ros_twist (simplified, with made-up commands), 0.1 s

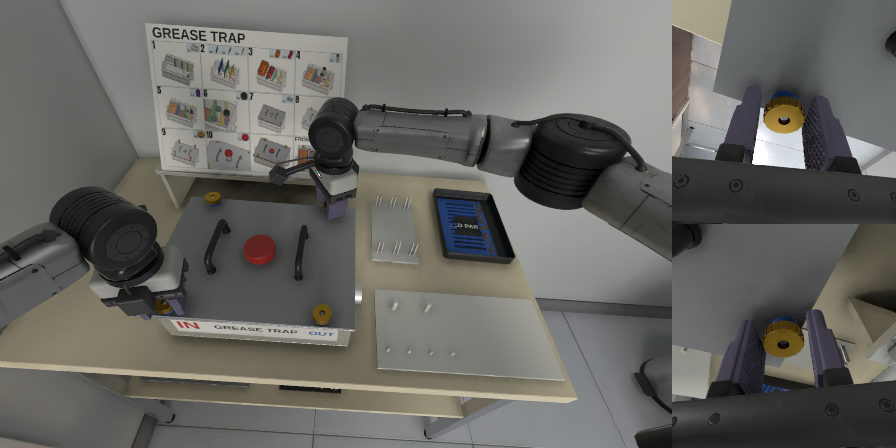R 563 134 176, 0 0 -100, 95 31 0, 36. L 384 418 176, 0 0 -100, 2 -100 0, 36. Base. Camera 128 222 615, 65 -15 -75, -17 -98 6

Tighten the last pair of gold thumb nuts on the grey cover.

right_twist: {linear: {x: 0.000, y: 0.000, z: 0.000}, angular: {x: 0.00, y: 0.00, z: 0.00}}
right_gripper: {position: 0.000}
left_twist: {linear: {x: 0.000, y: 0.000, z: 0.000}, angular: {x: 0.00, y: 0.00, z: 0.00}}
left_gripper: {position: 0.000}
cmd_vel: {linear: {x: 0.000, y: 0.000}, angular: {z: 0.00}}
